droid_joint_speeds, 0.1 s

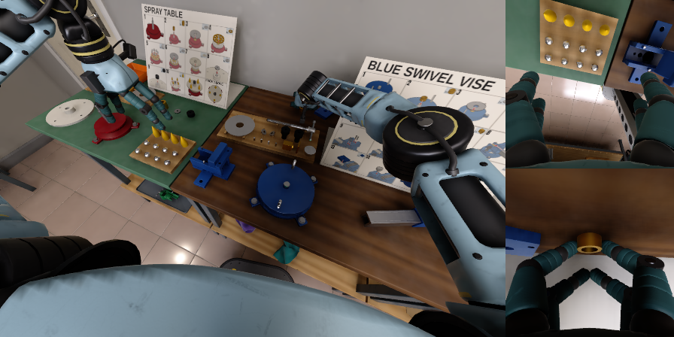R joints 93 0 -121 38 -102 41 149, 766 -76 28, 72 -3 -70, 4 100 0, 22, tips 19 -19 130, 19 19 131, -19 7 127, -19 -7 127. L joints 105 76 -80 110 -77 112 -54, 402 354 181, 0 0 -100, 0 -100 0, 112, tips 19 66 131, 19 -66 131, -19 -66 131, -19 66 131. Torso joints 617. Base. Camera 124 15 454, 55 10 -83, 19 -98 0

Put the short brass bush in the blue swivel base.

[0.17, 0.08, 0.04, 0.18, 0.02, 0.11, 0.02, 0.94, 0.000, 0.000, 0.000, 0.000, 0.000, 0.000, 0.000, -0.010, 0.001, 0.000, 0.010, 0.001, 0.00, 0.00, 0.00, 0.00, 0.00, 0.00, 0.00, 0.00, 0.000, 0.000, 0.000, 0.000, 0.000, 0.000, 0.000, 0.000, 0.000, 0.000, 0.000, 0.000, 0.000, 0.000, 0.000, 0.00]
